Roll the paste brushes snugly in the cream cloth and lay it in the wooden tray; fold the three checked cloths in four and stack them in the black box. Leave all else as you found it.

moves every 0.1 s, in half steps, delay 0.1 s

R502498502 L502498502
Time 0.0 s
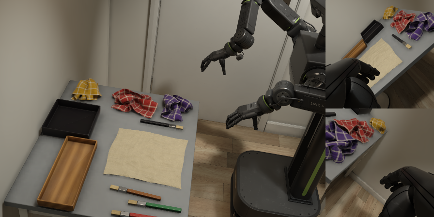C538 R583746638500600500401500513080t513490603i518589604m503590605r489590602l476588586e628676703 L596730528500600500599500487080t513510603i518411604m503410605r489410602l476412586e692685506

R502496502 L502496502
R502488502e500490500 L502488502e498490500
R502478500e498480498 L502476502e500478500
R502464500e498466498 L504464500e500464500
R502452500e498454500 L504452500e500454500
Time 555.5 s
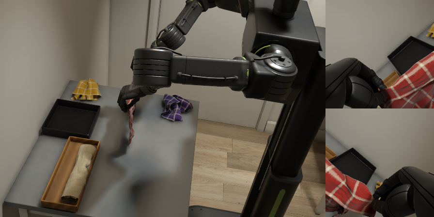C538 R500717574493600498401494513000t514538603i518548606m504545604r490541602l477543592e564655636 L494717525494600504599507487000t513461602i517451605m503454604r489457602l477454592e510632458

R504498498e497476492 Le499488510
Re499480492 Le499490508
R502496498 L502498498
Re499486494 L502496498e500494504
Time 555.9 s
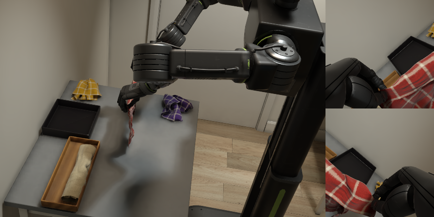C538 R501717574493600498401494513000t514538603i518548606m504545604r490541602l477543592e563651635 L494717525494600504599507487000t513461602i517451605m503454604r489457602l477454592e510629460

Le500494502
hold
hold
hold
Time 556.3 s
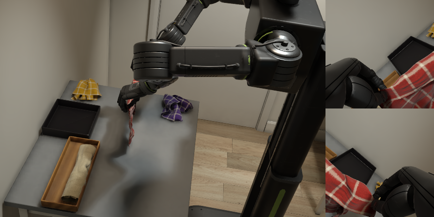C538 R501717574493600498401494513000t514538603i518548606m504545604r490541602l477543592e563650634 L494717525494600504599507487000t513461602i517451605m503454604r489457602l477454592e510629460

hold
hold
hold
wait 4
Re519528496
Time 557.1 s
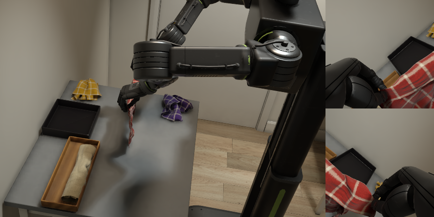C538 R500717574493600498401494513000t514538603i518548606m504545604r490541602l477543592e563650634 L494716525494600504599507487000t513461602i517451605m503454604r489457602l477454592e510628460

Re537554494
Re549574489
Re554580483
Re555584475
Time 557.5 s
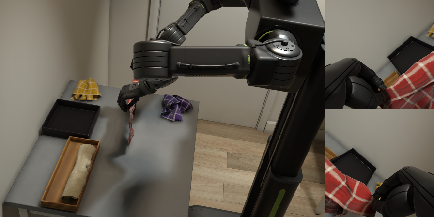C538 R500716574493600498401494513000t514538603i518548606m504545604r490541602l477543592e568656634 L494716525494600504599507487000t513461602i517451605m503454604r489457602l477454592e510628460

Re557586470
Re558588460
R502498500e557590449
Re558590437
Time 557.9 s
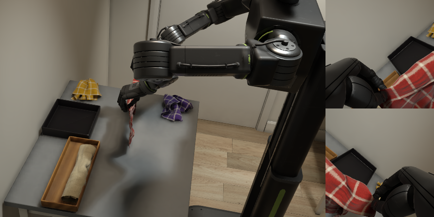C538 R500716574494600497401494512000t514538603i518548606m504545604r490541602l477543592e576669630 L494716525494600504599507487000t513461602i517451605m503454604r489457602l477454592e510628460

Re558592425
Re557590411
Re554590397
R494500497502506500500e534574397 L493498493
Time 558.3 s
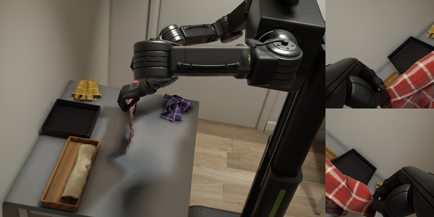C538 R500716574494600497401494512000t514538603i518548606m504545604r490541602l477543592e586683619 L494716525494600504599507487000t513461602i517451605m503454604r489457602l477454592e510628460

R475498487502514500500e495552411 L474496483
R456496478502520500500 L455494471e506508462
R445494470502526502500 L445494466e509518449
R441490464500526504500e452530397 L445496464e510524443
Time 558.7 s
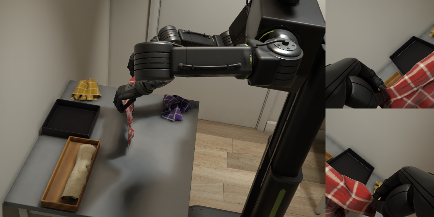C538 R496716572494600498402494519000t514538603i518548606m504545604r490541602l477543592e588693605 L490716523494600504599507487000t513461602i517451605m503454604r489457602l477454592e510628458

R451492467500528504500e471544342 L451498467e511522451
R463496472500528502500e481540327 L459498470
R472498477500528500500e483522348 L466496475
R480500482502528500500e482506382 L474496479
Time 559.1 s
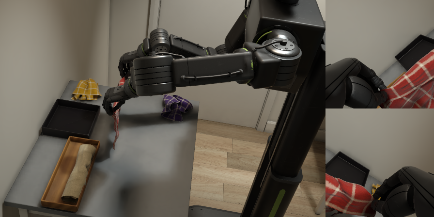C538 R488715568492600498405493532000t514538603i518548606m504545604r490541602l477543592e582698585 L482716518494600504599506487000t513461602i517451605m503454604r489457602l477454592e512631450

R485500488502528500500e483498406 L483498486500500502500
R491502493502526502500 L489502491
R498510496502520502500 L498510496500498504500
R506522497502514504500e506502497 L506522499
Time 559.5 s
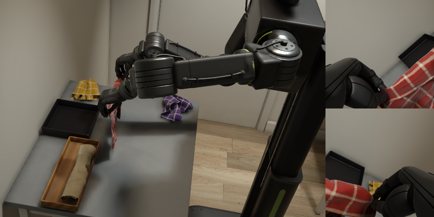C538 R485716565492600500412493547000t514538603i518548606m504545604r490541602l477543592e580699568 L478716515493600504599507487000t513461602i517451605m503454604r489457602l477454592e512631448

R512536497502508504500e514504521 L514536499502500504500
R516548500504506504500e519506532 L518548500502500504500
R520556500502506504500e524506522 L520556498502500504500e510558499
R524560498502504504500e531506513 L524558498499500506500e515566495
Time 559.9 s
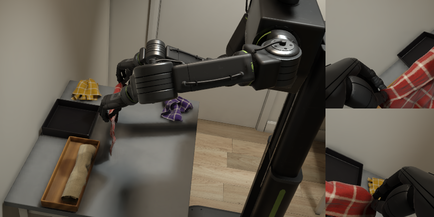C538 R486721565490599502415490551000t514538603i518548606m504545604r490541602l477543592e582699569 L480722515491600505599509487000t513461602i517451605m503454604r489457602l477454592e512635448

R531558495503500506500e539508510 L529558495501500508500e517566496
R537558494503496506500 L537558496501500508500
R545558494503494508500 L545558494501500510500
R553558493505492509500e555506536 L553558493501500510500
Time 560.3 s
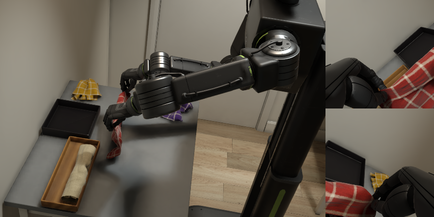C538 R491731564487599504415487551000t514538603i518548606m504545604r490541602l477543592e588701571 L484731514488599505598513487000t513461602i517451605m503454604r489457602l477454592e515644448

R559558494505492509500e551502557 L559558494501500510500
R563556492505492509500e543498573 L563558494503500510500e531568495
R563558492503492508500e544494563 L563556494501500510500e537574490
R563556492503492508500e548494543 L563556492501500508500e546580482
